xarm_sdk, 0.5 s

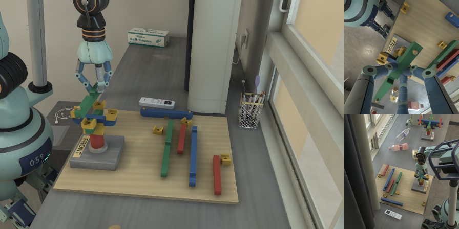R 286 54 1035, -2 -6 -100, 94 33 -4, 10, tips 0 -19 145, 4 9 141, -6 9 142. Base. Camera 801 -591 1466, -33 77 -54, 91 41 3
arm.set_servo_cartesian([285.7, 54.4, 1034.5, -178.0, 2.7, 109.1])
arm.set_gripper_position(61)
arm.move_thumb(0.0, -18.9, 145.2)
arm.move_index(4.4, 9.0, 141.0)
arm.move_middle(-5.8, 8.6, 141.7)
base.move(0.0, 0.0, 0.0)

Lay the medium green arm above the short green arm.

arm.set_servo_cartesian([286.4, 56.3, 1011.2, -178.5, 2.6, 110.9])
arm.set_gripper_position(121)
arm.move_thumb(0.0, 11.0, 126.2)
arm.move_index(-18.6, -11.0, 118.6)
arm.move_middle(19.2, -11.2, 117.9)
